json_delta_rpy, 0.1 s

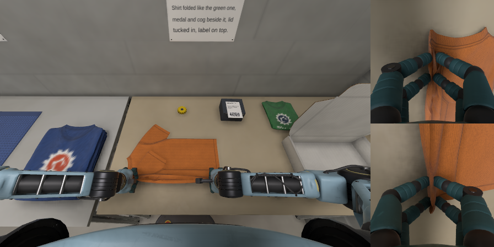R 290 -128 25, 29 0 -96, 96 0 29, 1, tips 19 -10 129, 19 7 129, -19 10 130, -19 -8 129. L 289 230 25, 29 0 -96, 96 0 29, 2, tips 19 11 129, 19 -7 128, -19 -9 129, -19 9 129. Base. Head 0 54. Camera 125 1 671, 58 0 -81, 0 -100 0

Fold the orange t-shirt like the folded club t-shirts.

{"right": {"position": {"x": -0.1, "y": 0.0, "z": 0.5}, "grip": 0.26, "thumb": {"thumb_x": 0.0, "thumb_y": -3.8, "thumb_z": 0.7}, "index": {"index_x": 0.0, "index_y": 4.9, "index_z": 0.7}, "middle": {"middle_x": 0.0, "middle_y": 4.8, "middle_z": 0.6}, "ring": {"ring_x": 0.0, "ring_y": -4.8, "ring_z": 0.7}}, "left": {"position": {"x": 0.0, "y": 0.0, "z": 0.5}, "grip": 0.25, "thumb": {"thumb_x": 0.0, "thumb_y": 3.5, "thumb_z": 0.6}, "index": {"index_x": 0.0, "index_y": -5.0, "index_z": 0.8}, "middle": {"middle_x": 0.0, "middle_y": -4.8, "middle_z": 0.7}, "ring": {"ring_x": 0.0, "ring_y": 4.8, "ring_z": 0.6}}}
